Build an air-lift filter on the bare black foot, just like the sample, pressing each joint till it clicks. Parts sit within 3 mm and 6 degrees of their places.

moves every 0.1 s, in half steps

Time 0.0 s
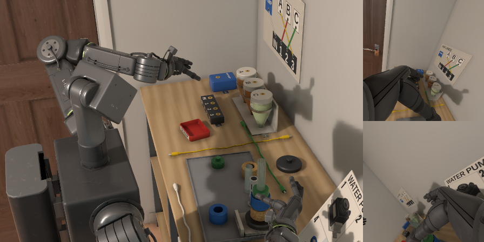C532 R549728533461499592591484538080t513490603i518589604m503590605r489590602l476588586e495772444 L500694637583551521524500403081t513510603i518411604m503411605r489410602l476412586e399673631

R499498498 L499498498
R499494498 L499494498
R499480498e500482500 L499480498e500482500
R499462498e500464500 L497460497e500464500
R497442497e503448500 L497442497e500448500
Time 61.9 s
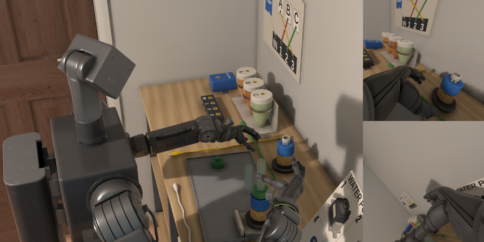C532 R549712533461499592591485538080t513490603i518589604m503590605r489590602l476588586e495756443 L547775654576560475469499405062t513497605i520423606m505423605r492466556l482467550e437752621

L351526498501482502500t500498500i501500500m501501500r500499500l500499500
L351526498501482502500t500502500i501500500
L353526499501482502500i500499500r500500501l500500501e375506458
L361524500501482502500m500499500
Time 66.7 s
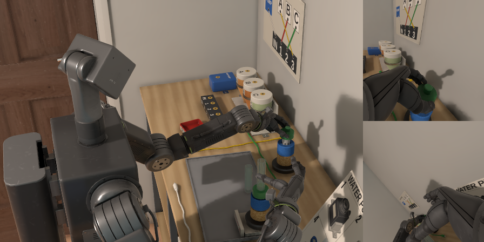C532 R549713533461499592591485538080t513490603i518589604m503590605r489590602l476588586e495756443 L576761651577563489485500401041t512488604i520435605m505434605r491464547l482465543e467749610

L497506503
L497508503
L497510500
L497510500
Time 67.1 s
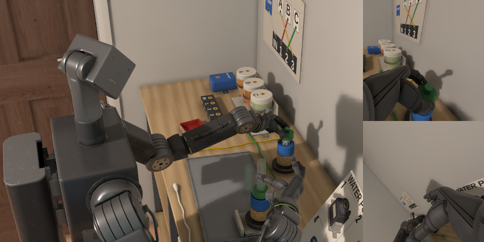C532 R549712533461499592591485538080t513490603i518589604m503590605r489590602l476588586e495756443 L576763651577563488485499401041t512488604i520435605m505434605r491464547l482465543e467749610

L499512498
hold
hold
hold
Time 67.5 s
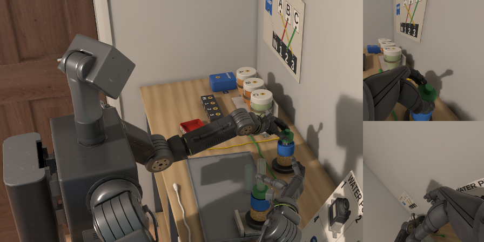C532 R549712533461499592591485538080t513490603i518589604m503590605r489590602l476588586e495756443 L576764651577563488485499401041t513488604i520435605m505434605r491464547l482465543e467750609

Lt499488498i500503499m501508498
hold
hold
Lt500486498i499504500
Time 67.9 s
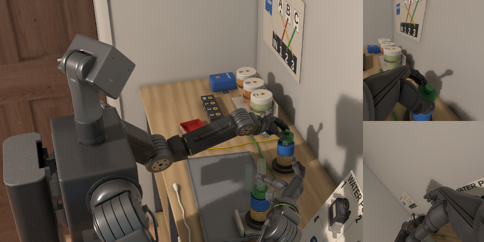C532 R549712533461499592591485538080t513490603i518589604m503590605r489590602l476588586e495756443 L576764651577563488485499401042t512489604i520435605m506434605r491464547l482465543e467750609

L497500500t501481497i499506500m500511498
L497510500t502471492i499511498m499515495
L497520500t503468491i499513497m499517494
L497526500t501476495i499508498m500513496
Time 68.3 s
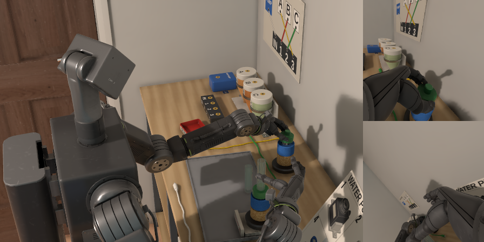C532 R549712533461499592591485538080t513490603i518589604m503590605r489590602l476588586e495756443 L576765651577563488485499401038t514487604i520439605m505434605r491464547l482465543e467750609

L500530500t500475494m501515496
L500532500498500501500t499472493i498507499m500516495
L500532500t500468491i498509499m500517495
L501532502
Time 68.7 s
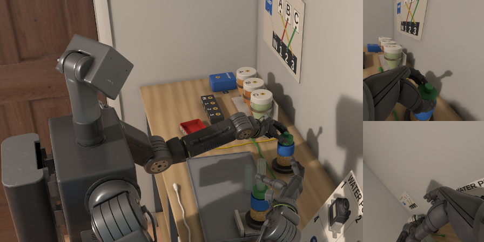C532 R548712533461499592591484538080t513490603i518589604m503590605r489590602l476588586e495756444 L575767651578562488485500401038t515487604i521439605m505434605r491464547l482465543e467750608

Lt501469491i498511498
hold
hold
hold
L504530502t499466489i496512497m499518494
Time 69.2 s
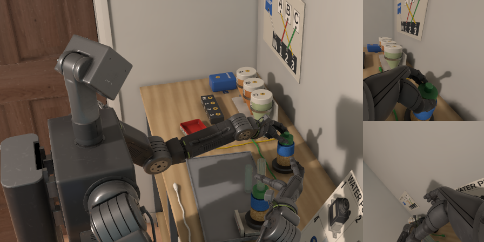C532 R548712533461498592591484538080t513490603i518589604m503590605r489590602l476588586e495756444 L575768651578561489485501401038t517487604i522439605m506434605r491464547l482465543e467751608

L504534502
Lt500465488
hold
hold
L504536502
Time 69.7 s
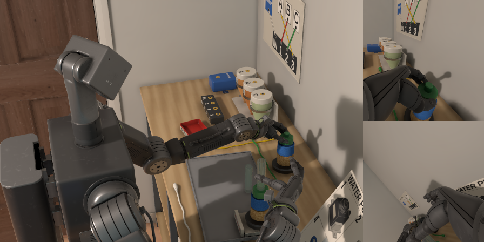C532 R548712532461498592591484538080t513490603i518589604m503590605r489590602l476588586e495756444 L575768650578561489485501401038t518486604i523438604m506434605r491464547l482465543e467751608

L504540502t499465488i496514497m499519494
hold
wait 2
L505542503
L505546503t499464487m498520494
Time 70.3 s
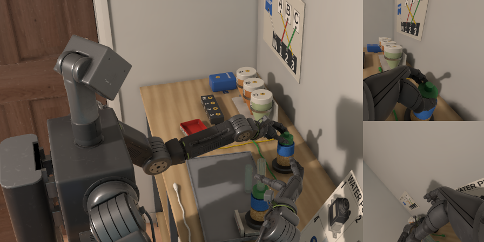C532 R548712532461498592591484538080t513490603i518589604m503590605r489590602l476588586e495756444 L575768650579561489485501401038t519486604i523438604m507434605r491464547l482465543e467751608

hold
hold
L507546502
hold
hold
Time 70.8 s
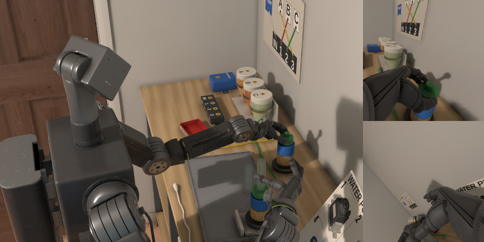C532 R547712532461498592591484538080t513490603i518589604m503590605r489590602l476588586e495756444 L575768650579560489485502401037t520485604i524437604m506434605r491464547l482465543e467751608

L507542502502500506500
L506540500511498506500
L504538499518498505500e495510488
L504536499520498504500
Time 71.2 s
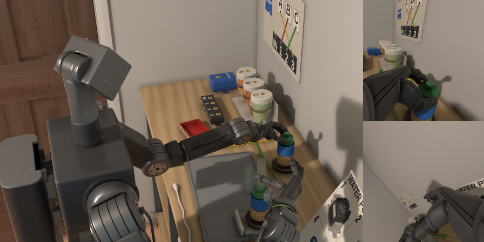C532 R548712532461498592591484538080t513490603i518589604m503590605r489590602l476588586e495756444 L575769650579561494485509401037t521485604i524437604m506434605r491464547l482465543e466752607

L503534500514500504500
hold
hold
hold
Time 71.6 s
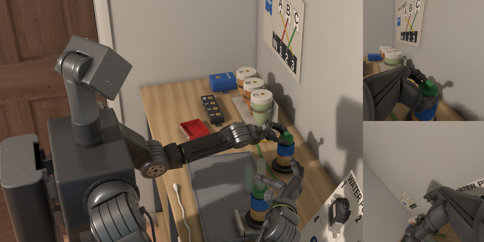C532 R548712532461498592591484538080t513490603i518589604m503590605r489590602l476588586e495756444 L574769650580560498485516402036t522483604i524436605m505433605r491464547l482465543e465753607

hold
L505512503t497482496i497509499m500511498
L505496503t499500500i500501500m500501500
L505492503t500501500i500499500m500499500
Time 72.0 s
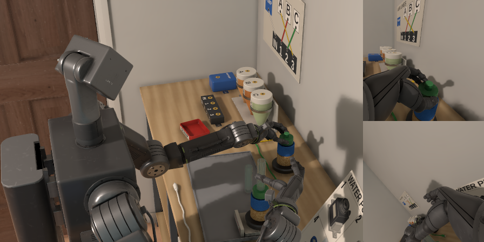C532 R549712533461499592591484538080t513490603i518589604m503590605r489590602l476588586e495756444 L575769650579561498485515402039t522486604i524436605m505432606r491464547l482465543e465753607

Lt500501500i500498500m500499500
Lt500501500i500497500m500498500
Lt500501500i500496500m500497500
Lt496509500i499490500m500491499r500500502l500501503
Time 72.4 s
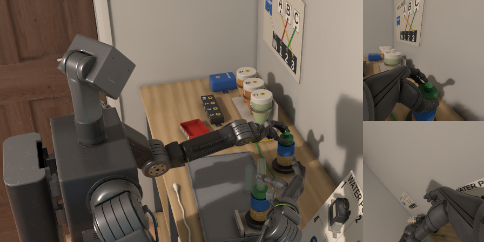C532 R549712533461499592591485538080t513490603i518589604m503590605r489590602l476588586e495756443 L575768650578562497485515402046t522489604i524432605m505430606r491464547l482465543e465753607

Lt493508500i497492500m500494499r500501503
Lt491507500i497496500m500498499r500502506l501502505
L494496500t494503500m500501500l500501503
L473486500t497503500i499497500m500499500r500500503l500500502
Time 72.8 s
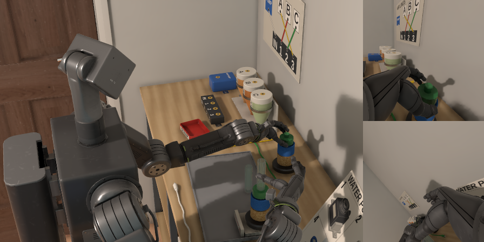C532 R549712533461499592591485538080t513490603i518589604m503590605r489590602l476588586e495756443 L575768651578562497485514402058t513496604i521426605m505425605r491466553l482467548e465753607

L448476498i499497501r500500502l500500501
L427474490499504498500r500500502l501500501
L415480479496508498500t499495500i499505500m500503500l501501502
L400488462492516499500t500493501i500511500m500508501e392522526
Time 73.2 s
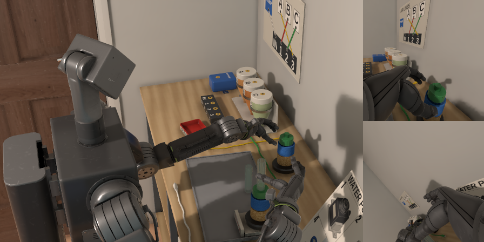C532 R549712533461499592591485538080t513490603i518589604m503590605r489590602l476588586e495756443 L564764649578562495483513402058t513496604i520426605m505425605r491466555l482467549e456756609

L387496447489520499500m500505501r500500501e372518527
L377504433487522501500t500495500i500505500m500505500e360512525
L373508422486524499500i500502500m500505500
L380516412486524499500t500497500
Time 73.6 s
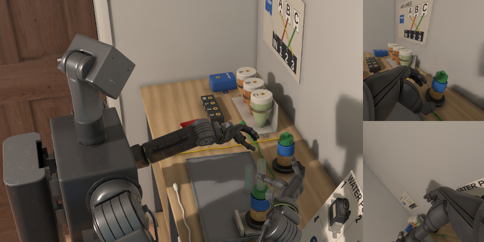C532 R549712533461499592591485538080t513490603i518589604m503590605r489590602l476588586e495756443 L545765639577561482472507404044t513490604i520434605m505433605r491466556l482467550e435759613

L391522404486524499500t500497500i500503500m500502500
L418532401489522499500t501485498i499508499m500507498r500500498l500499499
L446536409489518499500t500497500i500502500m500502500r501500500l500499500
L470528436t500502500i500497500m500499500r500500501
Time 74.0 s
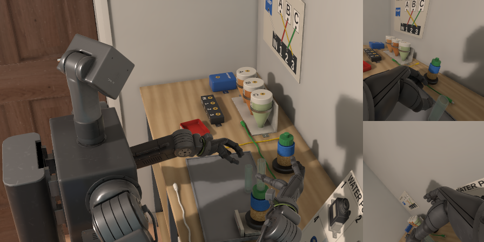C532 R549712533461499592591485538080t513490603i518589604m503590605r489590602l476588586e495756443 L532770624575559470462501407032t513482604i520438605m505437605r492466555l482467549e418760609

L485516462r500500501l500500501
Li500497500
hold
hold
hold
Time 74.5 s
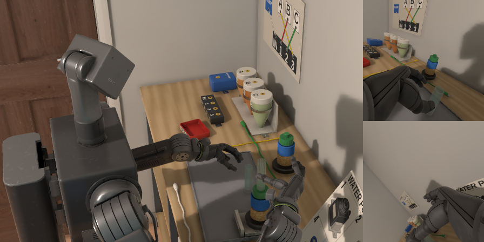C532 R549712533461499592591485538080t513490603i518589604m503590605r489590602l476588586e495756443 L531771620574559468461500408040t513487604i520434605m505434605r492466556l482467550e415761607

L519516491500502500500
L541532483
L552540478e552518481
L548536476t500496500i500503500m500503500
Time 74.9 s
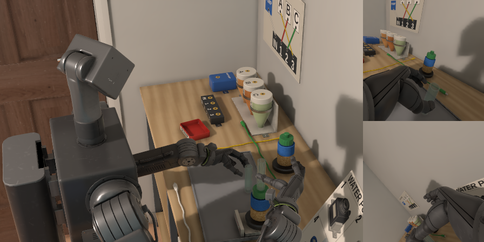C532 R549712533461499592591485538080t513490603i518589604m503590605r489590602l476588586e495756443 L537776618574559467460500408040t513487604i520434605m505434605r492466556l482467550e420762605

L532524482t500491500i500508500m500508500
Lt500487500i500512500m500512500
L505504496t500496500i500504500m500504500
Lt500495499i500502499m500502499r500500499l500500499
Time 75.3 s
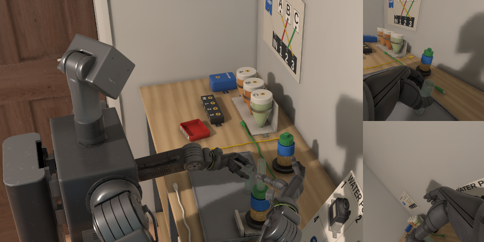C532 R549712533461499592591485538080t513490603i518589604m503590605r489590602l476588586e495756443 L540778617574559467460500408022t513478605i520444605m505443606r492466556l482467550e424764603

Lt500490497i499503499m500504498r500500497l500500498
Lt501486496i499506499m500507498l501500498
Li499506499l501500498
Li499507499m499508498r500500498l501499498
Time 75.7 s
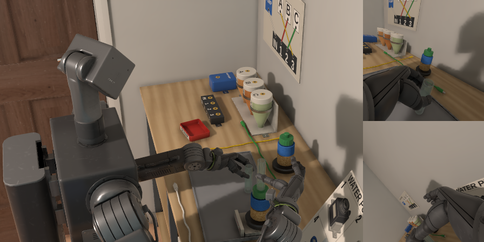C532 R549712533461499592591485538080t513490603i518589604m503590605r489590602l476588586e495756443 L541778617574559467460500408019t513475604i519444605m506443605r492466553l482467548e424764603

L497488500t501488497i499507498r500500498
L500468500r500500498l500500498
L509446511i500506498r500500498l500500498
L524432524501500502500
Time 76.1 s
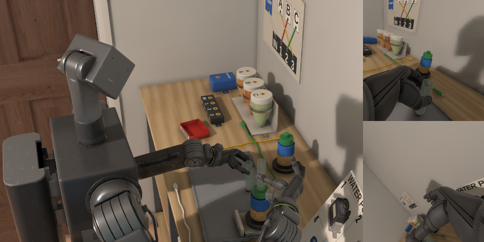C532 R549712533461499592591485538080t513490603i518589604m503590605r489590602l476588586e495756443 L541773617574559468460500408019t513476604i520445605m505444605r492466550l482466545e425763604

L541422544t501487496r500500498l500500498
L559414558
L568408568500500503500e588454564
L573404574r500499499l500499499e595446563
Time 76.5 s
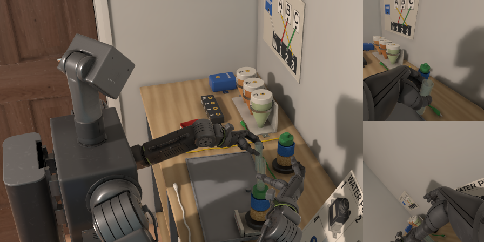C532 R549712533461499592591485538080t513490603i518589604m503590605r489590602l476588586e495756443 L551760626573560468460500408019t513476604i520445605m505444605r492466549l482466544e435759612

L576406577503500503500e597440559
L579410580503500503500
L583420582
L585434585501498502500r499499499
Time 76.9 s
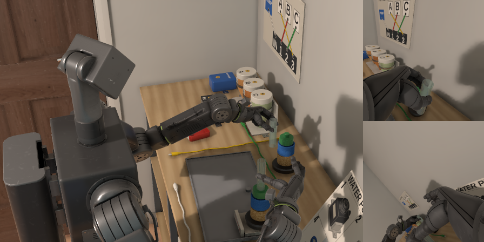C532 R549712533461499592591485538080t513490603i518589604m503590605r489590602l476588586e495756443 L564747639572561468459500409019t513476604i520445605m505444605r492465548l482465543e451749621

L581456580501498502500
L571478568
L552492550
hold
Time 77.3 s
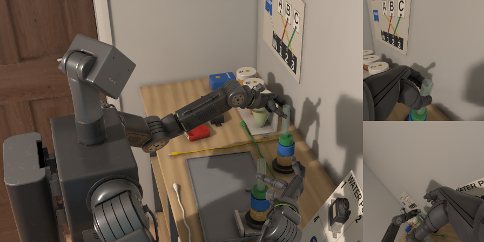C532 R549713533461499592591485538080t513490603i518589604m503590605r489590602l476588586e495756443 L575743650572562468460499408019t513476604i520445605m505444605r491465547l482465543e464740623

hold
L501500502
hold
hold
L499500498
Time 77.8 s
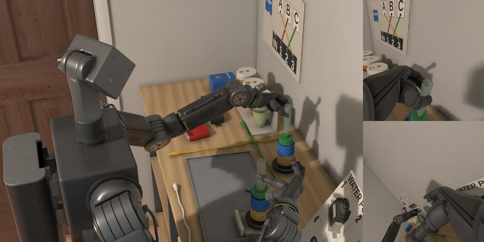C532 R549712533461499592591485538080t513490603i518589604m503590605r489590602l476588586e495756443 L576743651572562469460500408019t513476604i520445605m505444605r491465547l482465543e465739622

hold
L499500498
L499502498
hold
L499500498
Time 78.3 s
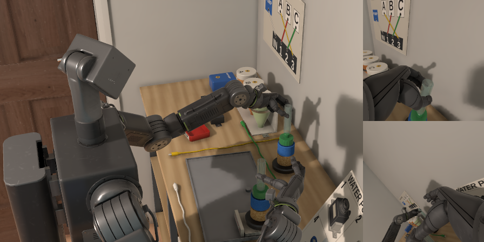C532 R549712533461499592591485538080t513490603i518589604m503590605r489590602l476588586e495756443 L576744651572562469460500408019t513476604i520445605m505444605r491465547l482465543e466740622

hold
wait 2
L497500497503500500500
L498502494504500499500
L498506494
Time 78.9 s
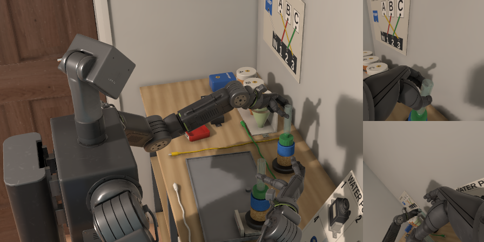C532 R549712533461499592591485538080t513490603i518589604m503590605r489590602l476588586e495756443 L576744651572562469460501408019t513476604i520445605m505444605r491465547l482465543e465740622

L499510496
L497512497
L499512498
hold
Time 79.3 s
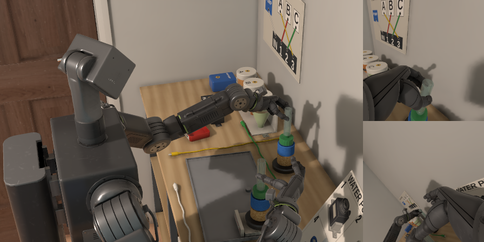C532 R549712533461499592591485538080t513490603i518589604m503590605r489590602l476588586e495756443 L576746650572562470460502408019t513476604i520445605m505444605r491465547l482465543e465741622

hold
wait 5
L496496498
hold
hold
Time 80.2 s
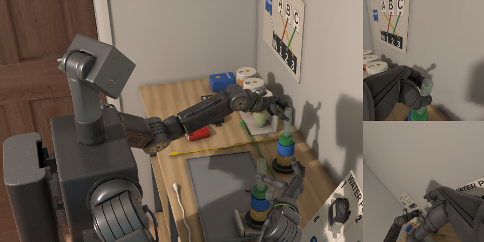C532 R549712533461499592591485538080t513490603i518589604m503590605r489590602l476588586e495756443 L576746650572562470460502408019t513476604i520445605m505444605r491465547l482465543e465741622

hold
L499506498t502485495i498508497m500509496r500499500
L499516498t503475491i498513496m500514494
L499522498t503473489i498514495m500515493
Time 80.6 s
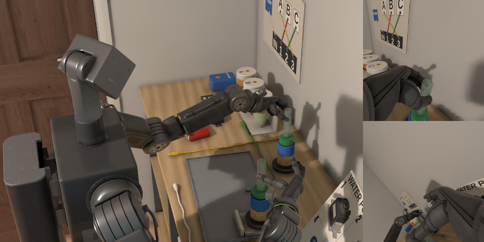C532 R549712533461499592591485538080t513490603i518589604m503590605r489590602l476588586e495756443 L576747650572562470460502408018t513476604i519446605m505444605r491464547l482465543e465741621

L499522498t503472488
L497520497i498514495
L497524497r500500499
L499524498
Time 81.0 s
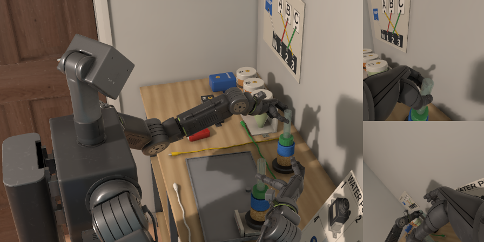C532 R548712533461499592591484538080t513490603i518589604m503590605r489590602l476588586e495756443 L576749650573562470460503408017t515475604i519446605m506445604r491464547l482465543e464742621

hold
Lt500473489
hold
hold
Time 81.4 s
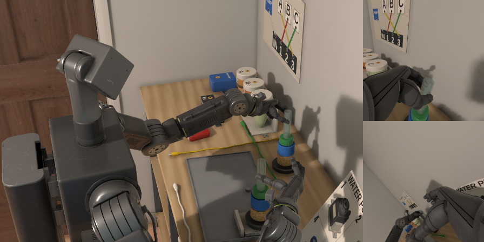C532 R549712533461499592591484538080t513490603i518589604m503590605r489590602l476588586e495756444 L576750650573561470460503408017t516475604i519446605m506445604r491464547l482465543e464742621

L499504498t499486496i499508498m499508498
L499492498t500499500i500501500m500501500
L500490500t500501500i500499500m500499500
Lt500501500i500498500m500499500
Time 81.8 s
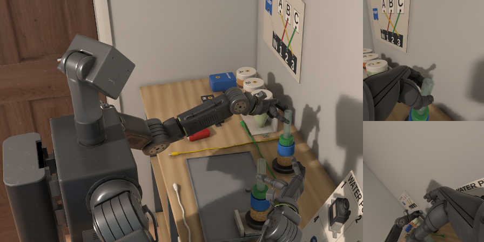C532 R549713534461499592591485538080t513490603i518589604m503590605r489590602l476588586e495756443 L576749650572562470460502408021t515477604i520444605m507443604r491464547l482465543e465742621

Lt500501500i500498500m500498500
Lt500501499i500497500m500497500
L497496497t499505499i500496500m500495500r500501503l500500501
Lt498505500m499496500l500502505
